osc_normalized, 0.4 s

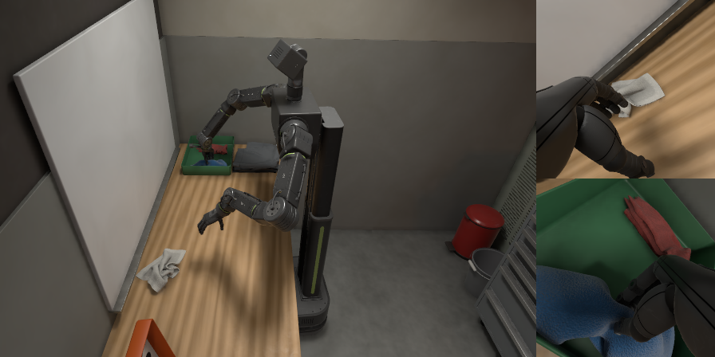R 471 -464 60, 2 20 -98, -9 -98 -20, 5, tips 4 22 104, 18 38 104, 3 41 107, -11 41 103, -23 74 92. L 413 240 181, 0 -1 -100, -100 -1 0, 70, tips 12 2 104, 18 -81 106, 3 -81 105, -11 -81 102, -23 -80 89. Base. Camera 314 1357 1254, -10 -80 -59, -99 10 2

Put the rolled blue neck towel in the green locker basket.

[0.001, 0.007, -0.064, 0.000, 0.000, 0.000, 1.00, 0.000, 0.000, 0.000, 0.000, 0.000, 0.000, 0.000, 0.000, 0.000, 0.000, 0.000, 0.000, 0.000, 0.000, 0.000, 0.000, 0.000, 0.000, 0.000, 0.000, 0.000, -0.72, 0.000, 0.000, 0.000, 0.000, 0.000, 0.000, 0.000, 0.000, 0.000, 0.000, 0.000, 0.000, 0.000, 0.000, 0.000, 0.000, 0.000, 0.000]
